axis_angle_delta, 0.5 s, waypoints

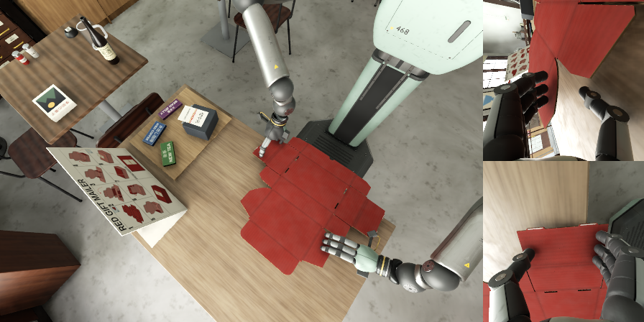R 510 -224 29, 26 1 -97, -97 0 -26, 97, tips 0 -57 145, 23 58 146, 0 58 147, -23 57 147. L 695 170 49, 23 -88 -41, -10 40 -91, 50, tips 0 35 145, 23 -33 146, 0 -33 147, -23 -33 147. Base. Camera 865 -19 894, -24 -28 -93, -64 77 -6

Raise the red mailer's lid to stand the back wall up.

right position: 0.1 0.0 -0.3; rotation: 0.23 -0.96 -0.12 0.8; gripper: 9.8; thumb: 0.0 -0.1 0.0; index: 0.0 -0.1 0.0; middle: 0.0 -0.1 0.0; ring: 0.0 0.1 0.0
left position: 0.3 -6.4 0.0; rotation: 0.86 0.03 0.51 0.1; gripper: 5.0; thumb: 0.0 0.0 0.0; index: 0.0 0.0 0.0; middle: 0.0 0.0 0.0; ring: 0.0 0.0 0.0
base: 0.0 0.0 0.0
